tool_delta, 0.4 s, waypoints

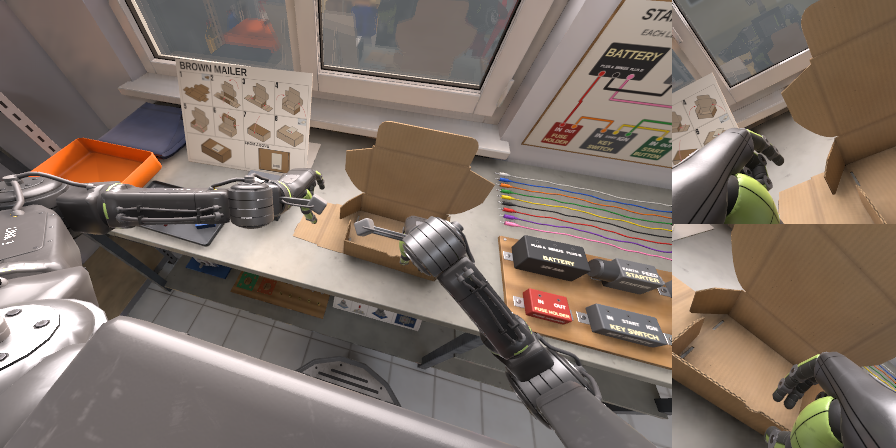R 155 501 281, 1 100 -2, 33 1 94, 26, tips 15 27 124, 24 67 126, 6 68 125, -10 40 66, -21 39 60. L -44 464 398, 29 93 21, -19 27 -94, 51, tips 15 -1 125, 15 -90 125, 6 -44 75, -10 -41 67, -22 -39 60. Base. Head 16 54. Camera 595, 0 81 58, 100 0 0

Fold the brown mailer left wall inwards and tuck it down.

R499500533500500500489t500506500i500494500m500495500r500500500l500500500 L502482516500507534486t500488498i500511493m500500498r500500498l501500499 B500500500
